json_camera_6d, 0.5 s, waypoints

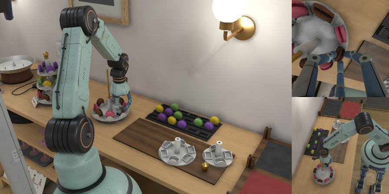R -121 57 1439, 1 88 48, 72 33 -61, 23, tips 0 -19 147, 16 10 147, -17 10 147. Base. Camera 1656, -1 -88 -48
{"arm": {"position": [-0.121, 0.057, 1.439], "rotation": [0.691, -0.356, 0.629, 0.723, 0.325, -0.610], "gripper": 0.023, "thumb": [0.000, -0.019, 0.147], "index": [0.016, 0.010, 0.147], "middle": [-0.017, 0.010, 0.147]}, "base": [0.000, 0.000, 0.000]}

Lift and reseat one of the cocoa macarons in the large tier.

{"arm": {"position": [-0.122, 0.027, 1.422], "rotation": [0.656, -0.371, 0.658, 0.754, 0.283, -0.592], "gripper": 0.008, "thumb": [0.000, -0.015, 0.145], "index": [0.013, 0.008, 0.145], "middle": [-0.013, 0.007, 0.145]}, "base": [0.000, 0.000, 0.000]}
